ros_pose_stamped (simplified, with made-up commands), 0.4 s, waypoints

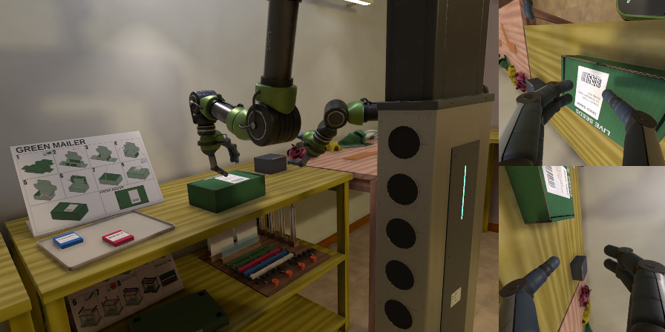R 421 -66 169, 95 15 -27, 27 4 96, 65, tips 0 -42 145, 12 40 146, -12 40 147. L 504 131 144, 11 -63 -77, -12 76 -64, 44, tips 0 40 148, 12 -21 147, -12 -21 147. Base. Camera -451 712 373, 80 -56 -21, -58 -81 -7
right_pose: {position: {x: 0.4210, y: -0.0663, z: 0.1693}, orientation: {x: 0.518, y: 0.607, z: 0.459, w: 0.391}}
right_gripper: {position: 0.0652}
right_thumb: {thumb_x: 0.0000, thumb_y: -0.0418, thumb_z: 0.1452}
right_index: {index_x: 0.0115, index_y: 0.0405, index_z: 0.1462}
right_middle: {middle_x: -0.0115, middle_y: 0.0405, middle_z: 0.1466}
left_pose: {position: {x: 0.5041, y: 0.1310, z: 0.1444}, orientation: {x: -0.076, y: 0.937, z: -0.340, w: 0.031}}
left_gripper: {position: 0.0436}
left_thumb: {thumb_x: 0.0000, thumb_y: 0.0398, thumb_z: 0.1483}
left_index: {index_x: 0.0115, index_y: -0.0210, index_z: 0.1469}
left_middle: {middle_x: -0.0115, middle_y: -0.0208, middle_z: 0.1470}
base: {forward: 0.0000, left: 0.0000, turn_left: 0.000}

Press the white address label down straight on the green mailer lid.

right_pose: {position: {x: 0.4203, y: -0.0662, z: 0.1694}, orientation: {x: 0.517, y: 0.608, z: 0.459, w: 0.391}}
right_gripper: {position: 0.0658}
right_thumb: {thumb_x: 0.0000, thumb_y: -0.0421, thumb_z: 0.1452}
right_index: {index_x: 0.0115, index_y: 0.0413, index_z: 0.1461}
right_middle: {middle_x: -0.0115, middle_y: 0.0414, middle_z: 0.1465}
left_pose: {position: {x: 0.4896, y: 0.2297, z: 0.1759}, orientation: {x: -0.076, y: 0.937, z: -0.341, w: 0.029}}
left_gripper: {position: 0.0663}
left_thumb: {thumb_x: 0.0000, thumb_y: 0.0428, thumb_z: 0.1458}
left_index: {index_x: 0.0115, index_y: -0.0410, index_z: 0.1469}
left_middle: {middle_x: -0.0115, middle_y: -0.0411, middle_z: 0.1469}
base: {forward: -0.0002, left: 0.0000, turn_left: 0.000}
